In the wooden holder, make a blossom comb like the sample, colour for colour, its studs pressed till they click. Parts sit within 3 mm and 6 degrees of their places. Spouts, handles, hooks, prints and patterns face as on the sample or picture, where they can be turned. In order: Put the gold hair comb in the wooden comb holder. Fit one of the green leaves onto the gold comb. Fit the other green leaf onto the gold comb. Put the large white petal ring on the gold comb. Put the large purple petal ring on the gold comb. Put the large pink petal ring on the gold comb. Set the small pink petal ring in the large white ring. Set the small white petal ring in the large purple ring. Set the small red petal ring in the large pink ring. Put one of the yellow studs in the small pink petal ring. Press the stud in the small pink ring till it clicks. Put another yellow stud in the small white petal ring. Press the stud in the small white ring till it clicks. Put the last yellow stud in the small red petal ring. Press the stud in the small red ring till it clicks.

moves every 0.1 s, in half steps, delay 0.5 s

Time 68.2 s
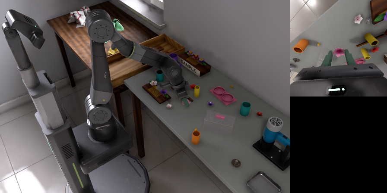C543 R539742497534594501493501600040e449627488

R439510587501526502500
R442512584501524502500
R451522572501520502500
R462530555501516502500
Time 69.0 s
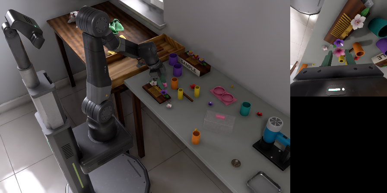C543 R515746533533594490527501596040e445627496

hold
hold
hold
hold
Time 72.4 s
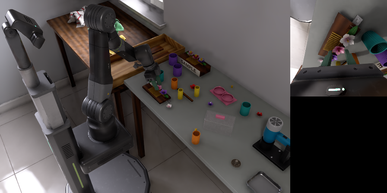C543 R510754541532594489533500594041e448629505

R538512599500476500500
R529516598500474500500
R503522591502474499500
R471528578503476500500
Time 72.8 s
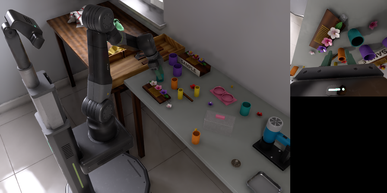C543 R517745557533594494517500599041e451631510

R442530546503478500500
R429532515500480500500
R445530499500486500500
R472526497
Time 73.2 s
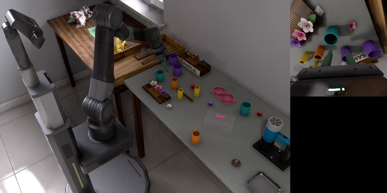C543 R524748578533594499499501600041e457637525

R490516498
hold
hold
hold
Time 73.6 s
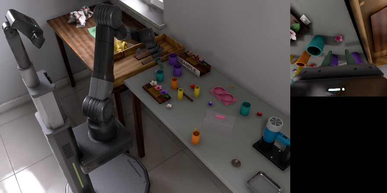C543 R512755587533594505483501599041e453638528

hold
hold
R499498496
hold
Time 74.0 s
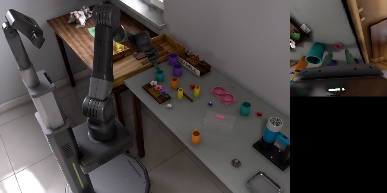C543 R510758587533594506482501598041e453639529

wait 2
R499504498
R500510497
R502520499500498500500
R502526499
R499524498
R499516498
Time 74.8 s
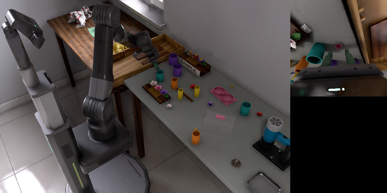C543 R510758587533594506482500598041e453639529

R499508498
hold
hold
R500498497502500499482
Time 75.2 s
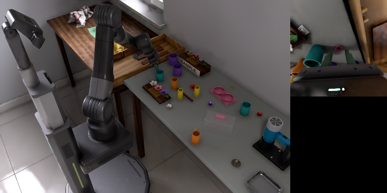C543 R510763587533594506481501598041e455641533

hold
hold
hold
hold
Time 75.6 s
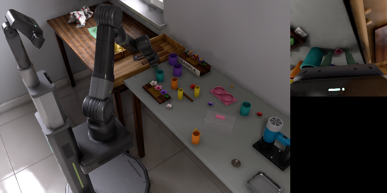C543 R510764587533594506481501598041e455641533

hold
hold
R499498498500500500494
hold
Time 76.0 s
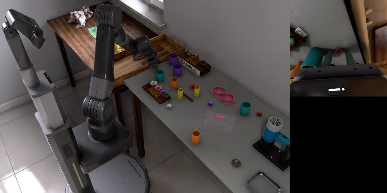C543 R510764587533594506481500598028e455641533

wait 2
R500484497
R500466497
R499440493501498502500
R497422487500496500500
R493412470500494500500
R489418449
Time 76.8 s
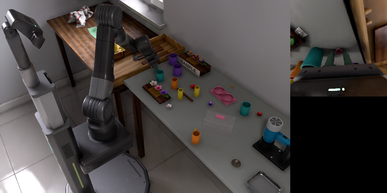C543 R510764587533594506481500598027e455641533

R486450423500496500500
R483486405500494500500
R482516400500494500500
R482532406498496501500
